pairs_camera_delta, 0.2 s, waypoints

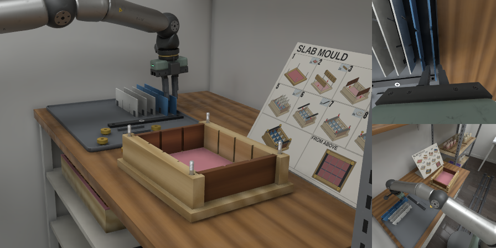R -49 -90 1480, 5 95 32, 87 -19 45, 18. Base. Camera 400, 2 -96 -29

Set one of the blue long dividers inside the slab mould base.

position x=+0 y=+6 z=+2 | base forward=+0 left=+0 turn_left=+0.0
